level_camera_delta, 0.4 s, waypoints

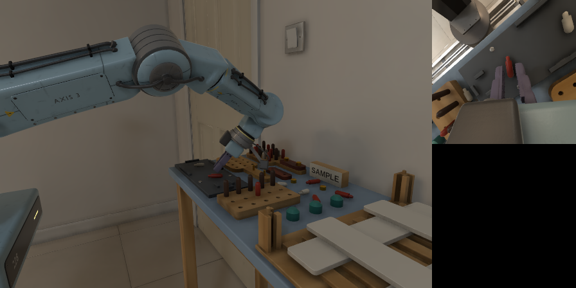R -3 233 717, -64 77 2, 4 1 100, 18. Base. Camera 278, -1 23 97, 100 4 0

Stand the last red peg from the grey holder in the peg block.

R501519502501499500500 B500500500
